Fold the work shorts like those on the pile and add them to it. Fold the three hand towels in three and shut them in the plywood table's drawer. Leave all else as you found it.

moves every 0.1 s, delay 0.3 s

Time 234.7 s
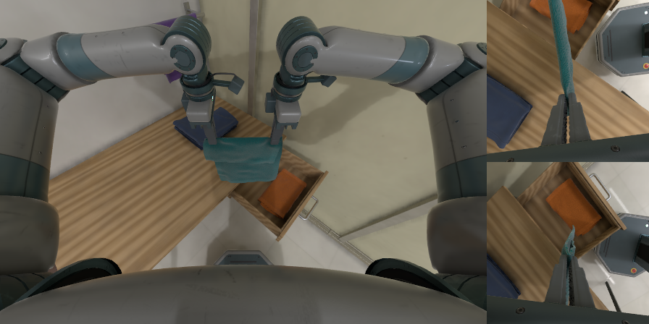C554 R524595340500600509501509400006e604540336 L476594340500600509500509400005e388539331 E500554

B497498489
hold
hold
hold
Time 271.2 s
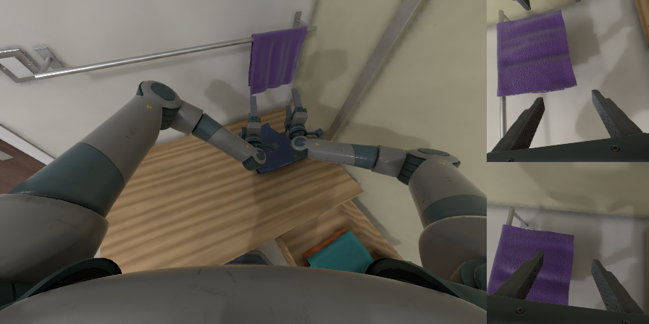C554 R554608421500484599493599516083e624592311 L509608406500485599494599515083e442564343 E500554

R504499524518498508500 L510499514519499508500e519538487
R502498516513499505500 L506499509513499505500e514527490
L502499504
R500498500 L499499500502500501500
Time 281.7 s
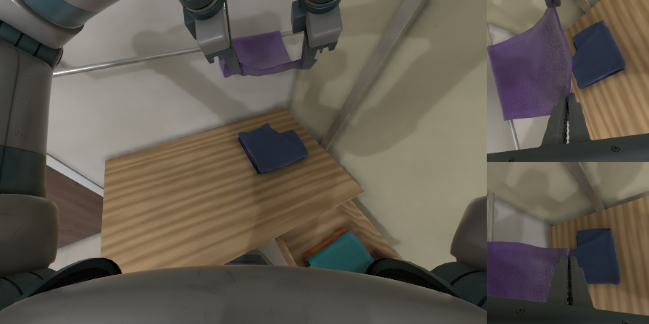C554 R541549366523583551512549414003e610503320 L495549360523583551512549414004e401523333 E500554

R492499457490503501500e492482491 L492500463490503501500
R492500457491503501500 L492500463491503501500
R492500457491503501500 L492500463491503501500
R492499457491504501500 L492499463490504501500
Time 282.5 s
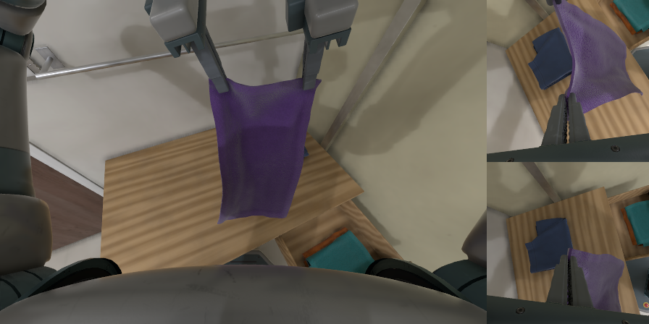C554 R535547337525593526505525403003e603484312 L489547335525593526505525403004e396518330 E500554

hold
hold
L500499498
hold
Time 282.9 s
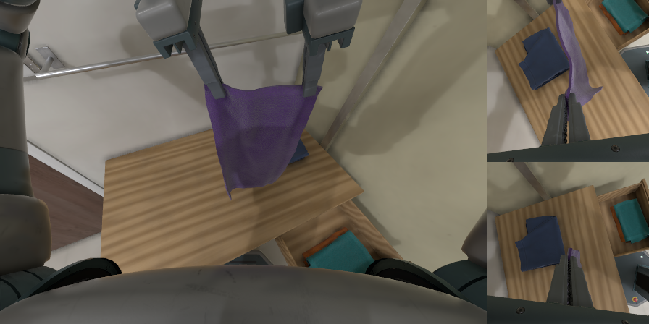C554 R534547332525594521504521402003e602483312 L488547330525595521504521402004e395518329 E500554

R500499498 L500499497
L500499497
hold
hold
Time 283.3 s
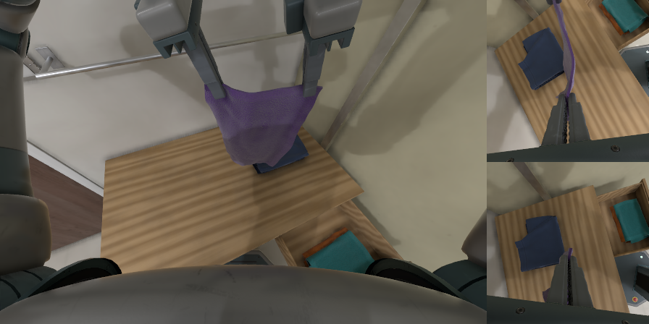C554 R534547332525594521504521402003e602483312 L488547330525595521504521402004e395517329 E500554

hold
hold
hold
B498501504
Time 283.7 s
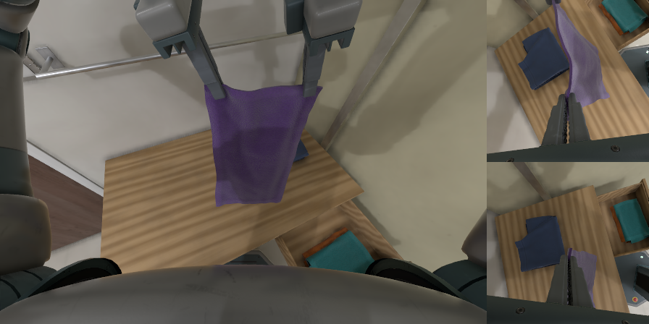C554 R534547332525594521504521402003e602483312 L488547330525595521504521402004e395517329 E500554

B490505516
B478511534
L496498495500501499500 B468516550
B462518560
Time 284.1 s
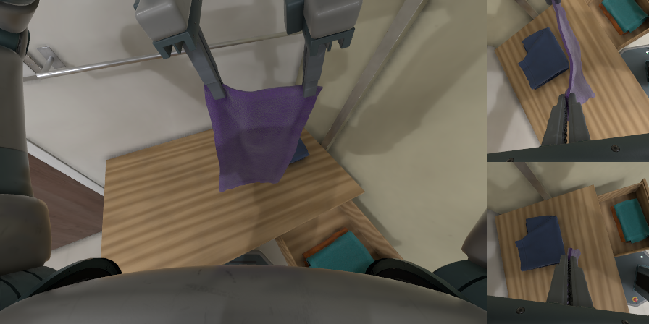C554 R534547332525595521504521402003e602483311 L488547330525595521504521402004e395517330 E500554

R495497494 B461518562
B464517556
B473513543
L507501503499499501500 B485507526
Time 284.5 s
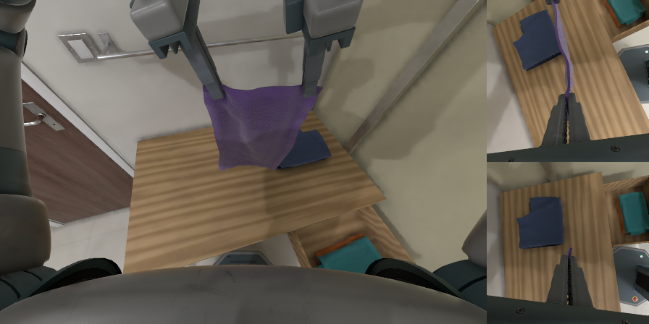C554 R534547331525594521504521402003e605483311 L487547329526594521503521402004e399517333 E500554

hold
hold
hold
L498498497
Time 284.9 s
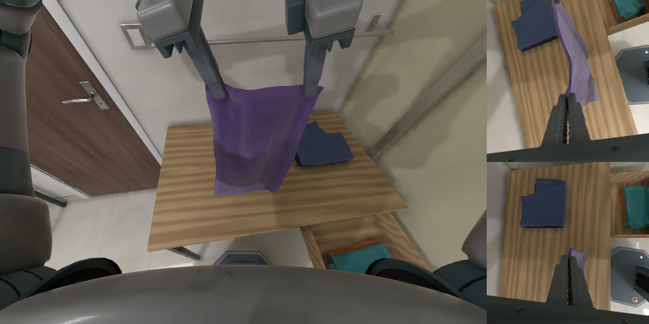C554 R535547333526594521504521402003e604484314 L488547331526594521503521402004e397518332 E500555

hold
hold
hold
hold
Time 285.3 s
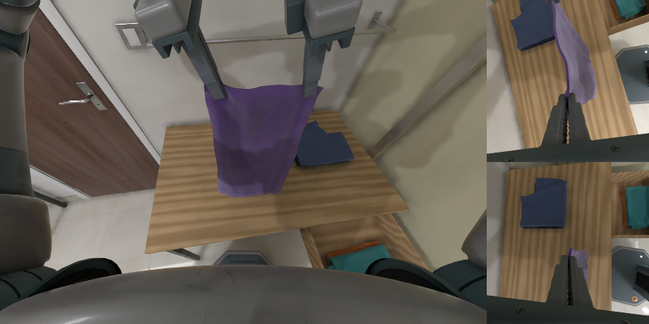C554 R534547331525595521503520402003e602483311 L487547330525595520503520402004e394518328 E500554

L502500501
hold
hold
hold
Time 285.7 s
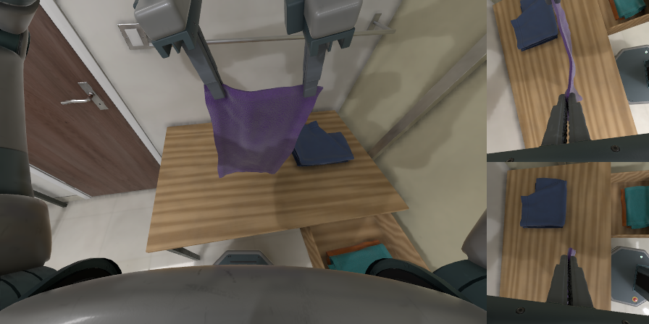C554 R535547332525594521504521402003e602483312 L488547330525595521503520402004e395518329 E500554

hold
hold
R497501507501500500500 L497500508500500500500
R493501515501501500500e491497502 L493501517501501500500
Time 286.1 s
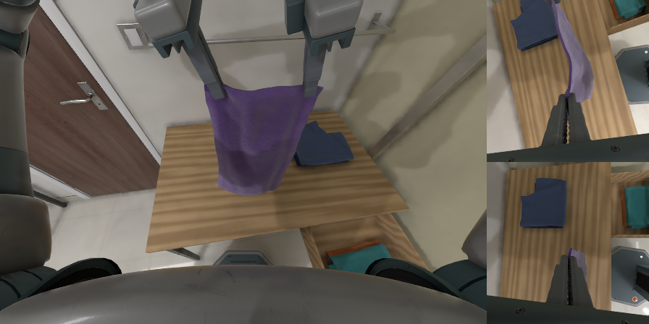C554 R535547332525594521504521402003e602483312 L488547330525595521503520402004e395518329 E500554

R490501520502501500500e487492500 L490502523502501500500e486506495
R488501521502501500500e486492500 L488502524503501500500e483500491
R488501521503501500500 L488501524503501500500e483500491
R489501522503501500500 L490501525503501500500
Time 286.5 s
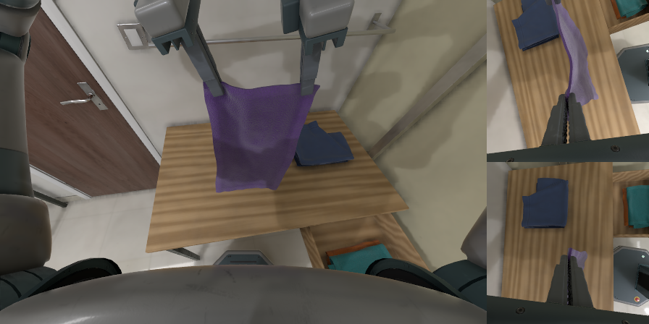C554 R533548335525594521503521402003e601483312 L486547334525595521502521402004e394519329 E500554

R493502530503501500500 L493502532503501500500
R498504540503501500500 L497504541503500500500
R500506547504500500500 L500505547503500500500
R501505550e494513514 L501506549504499500500
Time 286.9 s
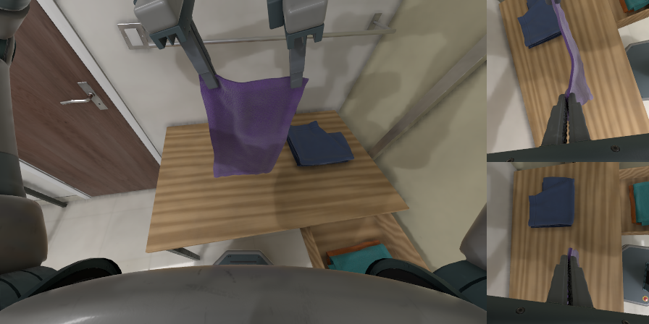C554 R529548343526594523501524403003e596481313 L483548343526594523501524403004e389519327 E500554

R501505549505499500500e493512513 L501505549505499500500
R501504548505500500500e492512512 L500505548505499500500
R500504547505500500500e490514513 L500504548505500499500
R500504548505500500500e489514514 L500504549505500499500
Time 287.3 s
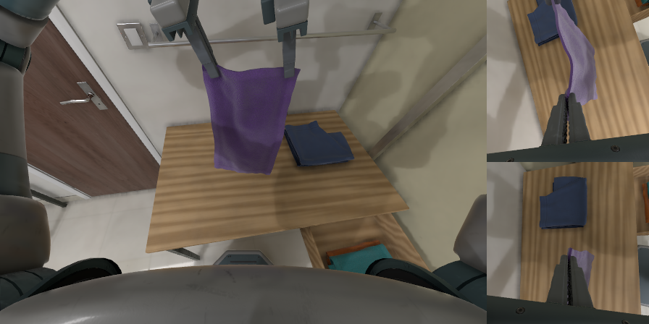C554 R529550359526593526500526404003e593486317 L482550359526593526500526404004e389524328 E500555

R500505549505499500500e488514514 L500505549505499500500
R500505550505499500500e487514514 L501505549504499500500
R500505549505499500500e485515514 L501505548504499500500
R500505547e484516514 L501504547504500500500
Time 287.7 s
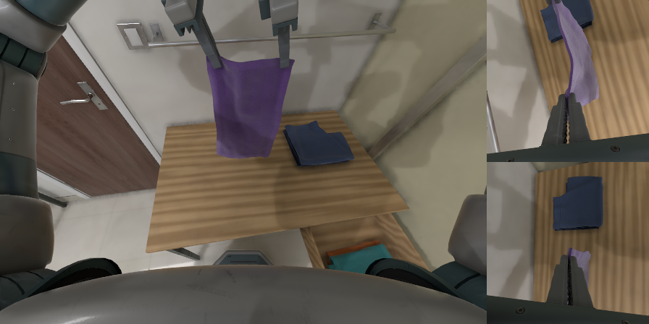C554 R529552376526592530500531405003e590490322 L482552376526592530500531405004e392527330 E500555

R501506541504500500500e485515513 L501506541504500500500
R500508535e486514511 L500508535
R500508529 L500509529503500500500
R500509527502499500500 L501509527
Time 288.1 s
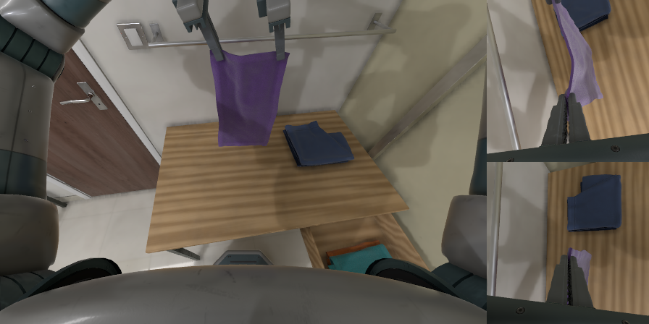C554 R529555393526591533501534406003e585494326 L482555393526591533500534406004e397529333 E500554

R500509527 L501509527503499500500e515512508
R500510525502500501500e489520512 L501510525
R501512513501500500500 L501512513501500500500
R500513500500500500500 L500512500499500500500
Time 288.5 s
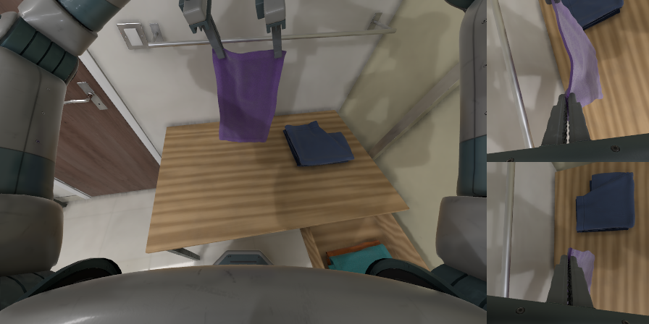C554 R529558404526590535501536407003e580498329 L482558404526590535500536407004e401531335 E500554

R501514489499500500500 L500513489498500500500
R500513485498500500500 L500513484498500500500
R500513482497500500500 L500513481498500500500
R500513480497500500500 L500513480497500500500
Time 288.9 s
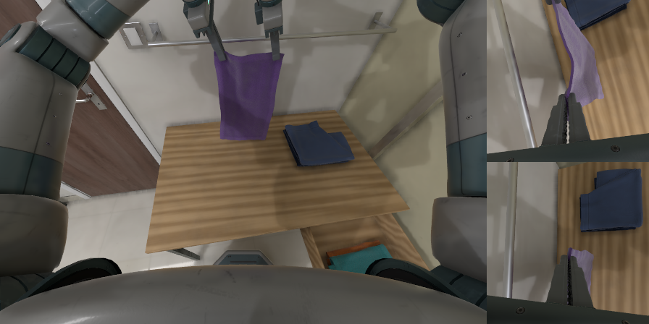C554 R529562409526590535501536407003e578503332 L482562408526590535500536407004e403534336 E500554

R501513479497500500500 L501512479497500500500
R501512478497500500500 L501512478497500500500
R501512477497500500500 L501512478497500500500
R500513476497500500500 L500513477497500500500
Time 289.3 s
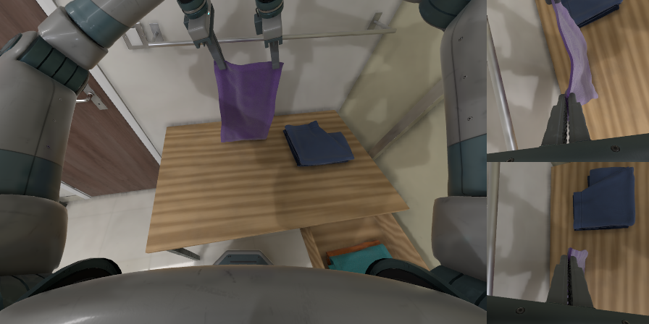C554 R529567403526591532500533406003e581505332 L482567403526591532500533406004e401538335 E500554

R500518473497500500500e508505500 L500518473497500500500
R500525469497500500500e509507501 L500525468496500500500
R501530465496500500500e510509501 L500530465496500500500
R501532464496500500500 L500532464496500500500
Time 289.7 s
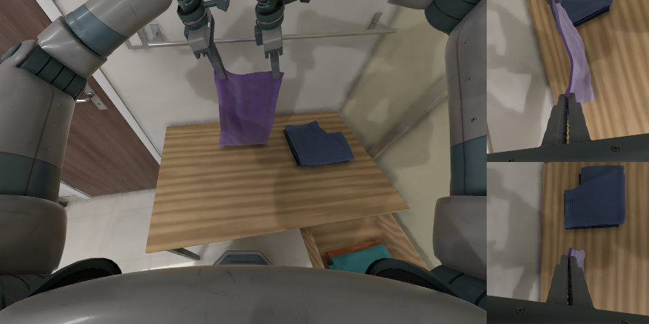C554 R529572396526592529501530405003e584506332 L482572396526592529500530405004e398541335 E500554

R501532464496500500500 L501532464496500500500
R500532464496500500500 L500532464496500500500e489519494
R500532463496500500500 L501532463496500500500e487517493
R500532463496500501500 L500532463496500500500
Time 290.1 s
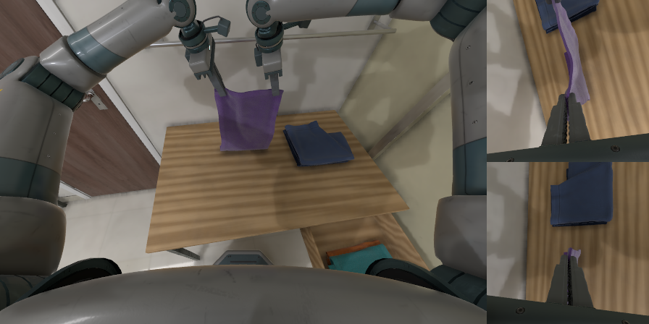C554 R529583384526593526501527404003e588508332 L482583384525593526501527404004e393547333 E500554

R501533463496500501500 L500532463495500500500
R501532464496500500500 L500531464
R501532465496500500500e501514505 L500532464495500500500
R500532464496500500500 L500532464496500500500
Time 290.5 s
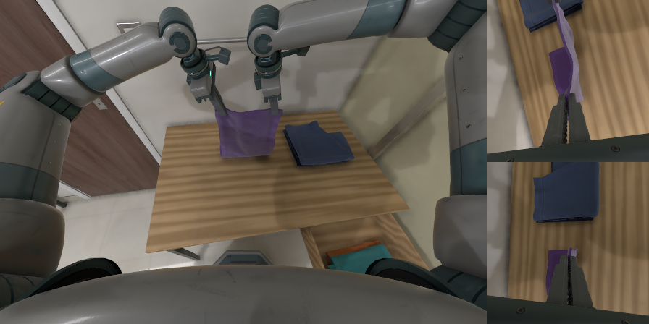C554 R529594372526594522500523403003e591512333 L482594372526594522501523403004e388552330 E500555

R500532464496500500500 L500532464495500500500
R501532463496500500500 L500532464496500500500
R501532464495500500500 L501532464496500500500
R501531464 L501532463496501500500
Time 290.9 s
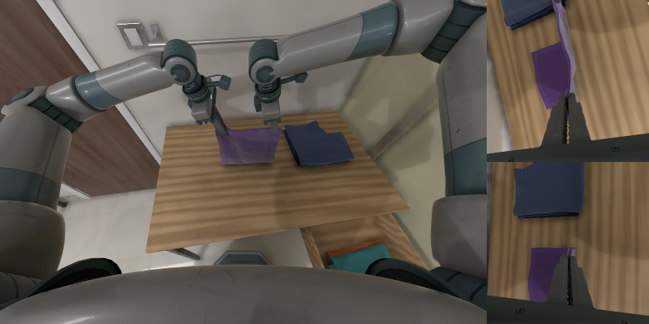C554 R529606360526595518500519402003e592518334 L482606360526595518501518402004e385559328 E500554

R500532464496500500500 L501532464496501500500
R500532464496500500500 L500532464496500500500
R500532464496500500500 L500532464496500500500
R501532464496500500500e494522506 L500531464496500500500
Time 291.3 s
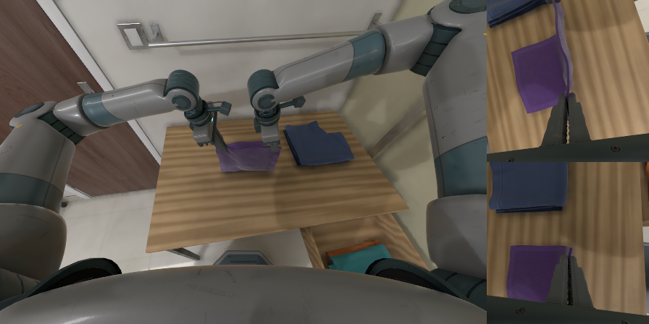C554 R529616350526595514500515401003e592524336 L482616349526596515501515401004e383567325 E500554

R501532464496500500500 L500532464496500500500
R501530466496500500500 L500530465496500500500
R500521476 L501521475
R500510487 L501510487498500500500
